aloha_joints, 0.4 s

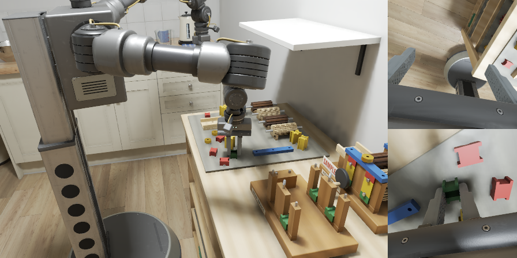R joints 86 38 -108 111 -72 -10 97, 460 -260 32, 0 0 -100, -91 42 0, 23. L joints 118 34 -125 97 -70 21 149, 552 310 220, 0 0 -100, 0 -100 0, 110. Torso joints 740. Base. Camera 85 -1048 575, 25 85 -46, 95 -31 -5
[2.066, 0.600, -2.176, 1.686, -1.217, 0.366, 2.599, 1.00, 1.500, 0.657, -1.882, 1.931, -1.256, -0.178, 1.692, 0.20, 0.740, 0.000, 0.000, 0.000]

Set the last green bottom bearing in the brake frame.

[2.066, 0.601, -2.176, 1.688, -1.217, 0.365, 2.599, 1.00, 1.531, 0.661, -1.881, 1.954, -1.270, -0.156, 1.712, 0.00, 0.740, 0.000, 0.000, -0.001]
